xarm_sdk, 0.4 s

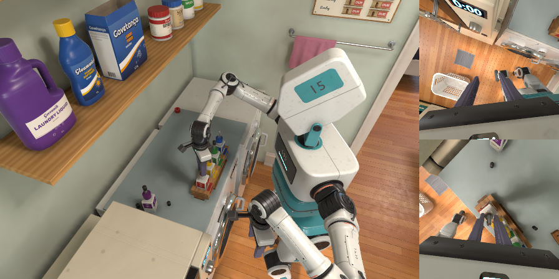R 463 -116 168, 0 0 -100, 24 -97 0, 26. L 326 278 239, 0 0 -100, 0 -100 0, 60. Base. Camera 517 631 1121, -9 -70 -71, -99 14 -1
right.set_servo_cartesian([462.9, -116.2, 168.0, -179.8, 0.0, 14.1])
right.set_gripper_position(175)
left.set_servo_cartesian([326.3, 278.3, 238.7, 180.0, -0.1, 0.1])
left.set_gripper_position(397)
base.move(0.0, 0.0, 0.0)

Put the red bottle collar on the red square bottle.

right.set_servo_cartesian([463.1, -116.2, 182.2, -179.8, 0.0, 14.1])
left.set_servo_cartesian([326.4, 278.3, 238.8, 180.0, -0.1, 0.1])
base.move(0.0, -0.1, 0.0)
